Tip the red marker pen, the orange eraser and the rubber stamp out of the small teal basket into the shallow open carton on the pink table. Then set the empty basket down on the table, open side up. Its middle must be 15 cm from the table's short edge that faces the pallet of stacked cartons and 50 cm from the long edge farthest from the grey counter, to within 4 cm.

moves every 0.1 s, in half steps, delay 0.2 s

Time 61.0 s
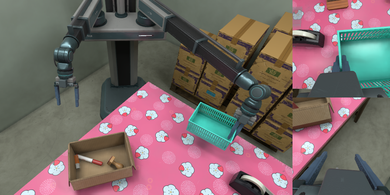C549 R411694400497590456400500507080e414638452 L604695359476590465418500557004e605638402

R498542502e498540496 L498540502e500540496
R498552502e499546492 L498552502e497546494
R500554502e499546492 L498554502e497546492
R500552502e501546494 L500550502e501546494
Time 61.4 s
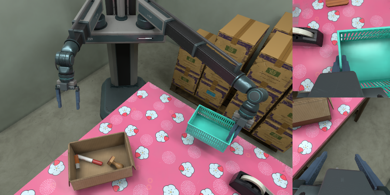C549 R410701400497590457400500507080e413643452 L604702359476591465418500557004e605643402

R500554502e501546494 L500552502e500546496
R500552502e500546496 L500550502e500546496
R498552500e500546496 L498550502498500504500e500546496
R498550500e500546498 L500550502e502546498
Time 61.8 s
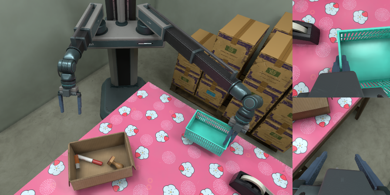C549 R411712400497591458400500507080e413653451 L604712359477591466418500557004e605653402

R498544502e500546504 L500542502e504546502
R500530502e501538508 L500528502e503538504
hold
hold
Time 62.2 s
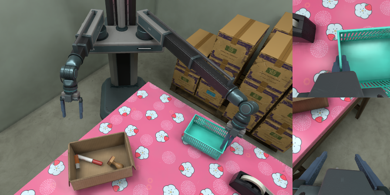C549 R410721400497590457400500507080e413663452 L604722359476591465418500557004e605663402

hold
hold
hold
L498496502500500500536
hold
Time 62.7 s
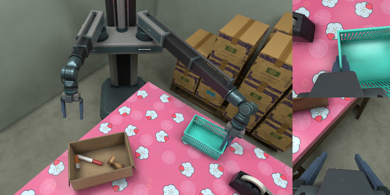C549 R411722400497590456400500507080e414665452 L604722359476590465418500557004e606665402

hold
hold
hold
hold
hold
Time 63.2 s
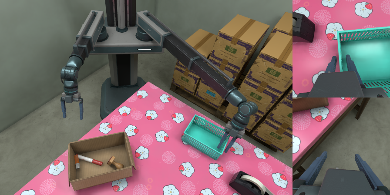C549 R411722400497590456400500507080e414665452 L604722359476590465418500557034e605665402

hold
hold
hold
hold
L498496500
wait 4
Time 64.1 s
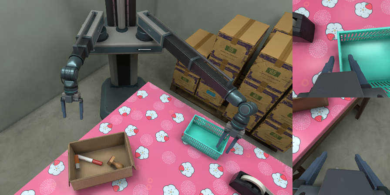C549 R411722400497590456400500507080e414665452 L604722359476590465418500557040e605665402

R500492502 L500490502
R500484502e500488500 L500484502e500488500
R500474502e500478500 L500474502e498478500
R498468502e500470500 L498466502e498470500
R498460502e500462500 L498458502e498462500
R498452502e500458502 L498450502e500458502
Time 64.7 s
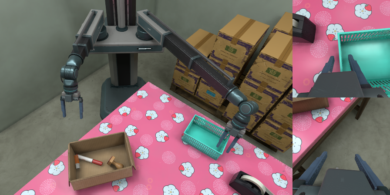C549 R411720400497590456400500507080e414663452 L604720359476590465418500557040e605663402

R500444502e502454504 L500444502e502454502
R500438502e501454508 L500438502e503454506
R500438502e501454506 L500436502e503454506
R500440500e500454504 L500438502e502454504
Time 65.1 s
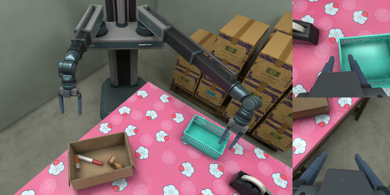C549 R410711400497590456400500507080e414654453 L604711359475590465418500557040e605654402

R500442500e500454500 L500442500e500454500
R498440502e500454502 L500440500e500454500
R498442502e500454502 L498440502e500454500
R500442502e500454500 L500440504e500454502
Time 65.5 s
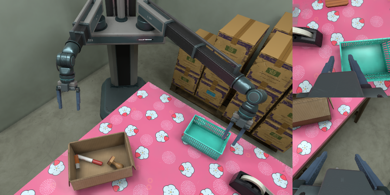C549 R411700399497589455400500507080e414644453 L604701359475590464418500557040e606644403

R500442502e500454500 L500440502e500454500
R500442502e500454502 L500440502e500454500
R498442502e500454502 L498440502e500454500
R498442502e500454502 L498440502e500454500
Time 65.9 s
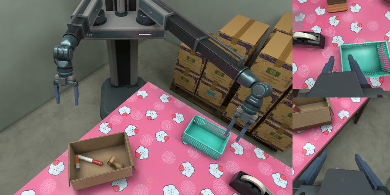C549 R411690400497589455400500507080e414634453 L604691359475590463418500557040e606634403

R498440502e500454502 L498440502e500454500
R500440502e500454502 L500440502e500454500
R500440502e502454502 L500440502e500454500
R500442502e500454500 L500440502e500454500
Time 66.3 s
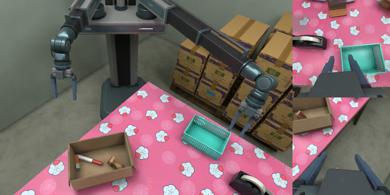C549 R410680400497589455400500507080e414624453 L604681359474590463418500557040e606624403

R500442502e500454500 L498440502e500454500
R500444502e500454498 L498442502e498454498
R498442502e500454500 L500440502e500454500
R498440502e500454502 L500440502e500454500
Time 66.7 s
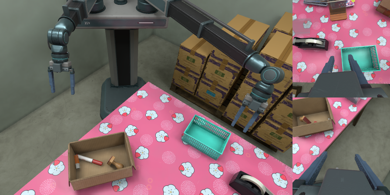C549 R411670400497589455400500507080e414614453 L604671359475590463418500557040e606614403

R498440502e500454502 L500440502e500454500
R500442502e500454500 L498442502e498454500
R500444502e500454498 L498442502e498454500
R500442502e500454500 L498442502e500454500
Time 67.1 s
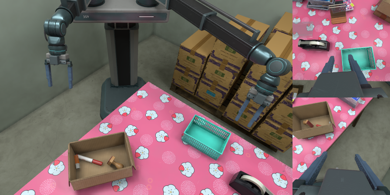C549 R410660400497589455400500507080e414604454 L604661359475590463418500557040e606604403

R498442502e500454500 L500440502e500454500
R498444502e500454498 L500444502e500454498
R500452502e501454494 L500450502e497454496
R500460502e501460492 L498458502e495460493
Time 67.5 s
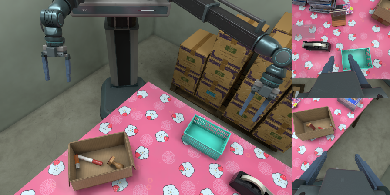C549 R411650400497589455400500507080e414594453 L604651359475590464418500557040e606594403

R498472502e500472496 L498470502e497472496
R498484502e500486500 L498482502e498486498
R500492502
hold
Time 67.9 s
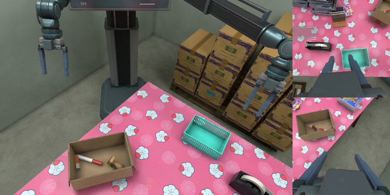C549 R411643400497590456400500507080e414586452 L604643359476590465418500557040e605586402

hold
hold
hold
hold
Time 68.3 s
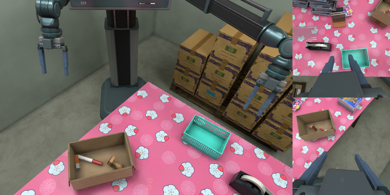C549 R411642400497590456400500507080e414585452 L604643359476590465418500557040e605585402

hold
hold
hold
hold
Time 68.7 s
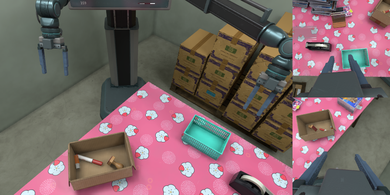C549 R411642400497590456400500507080e414585452 L604642359476590465418500557040e605585402

done
